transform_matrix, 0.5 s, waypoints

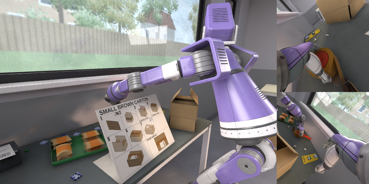R 471 -288 342, 18 18 -97, 68 69 26, 75, tips 15 2 124, 21 91 125, 4 92 126, -12 91 122. L 579 226 34, 0 -4 -100, -9 100 -4, 96, tips 16 4 124, 21 -114 118, 3 -111 123, -13 -110 120. Base. Camera -283 833 477, 74 -63 -22, -64 -77 2
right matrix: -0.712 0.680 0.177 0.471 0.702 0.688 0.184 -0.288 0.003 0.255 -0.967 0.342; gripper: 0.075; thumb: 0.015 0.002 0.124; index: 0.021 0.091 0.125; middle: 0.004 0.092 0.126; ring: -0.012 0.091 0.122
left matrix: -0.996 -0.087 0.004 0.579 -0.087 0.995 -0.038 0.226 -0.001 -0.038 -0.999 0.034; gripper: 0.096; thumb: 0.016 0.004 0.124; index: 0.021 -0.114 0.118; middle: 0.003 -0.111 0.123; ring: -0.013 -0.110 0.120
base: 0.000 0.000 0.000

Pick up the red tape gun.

right index: 0.021 0.092 0.125; ring: -0.012 0.092 0.122
left matrix: -0.996 -0.090 0.007 0.574 -0.090 0.995 -0.035 0.223 -0.004 -0.035 -0.999 0.072; gripper: 0.086; thumb: 0.016 -0.029 0.124; index: 0.020 -0.098 0.122; middle: 0.004 -0.093 0.125; ring: -0.012 -0.103 0.122
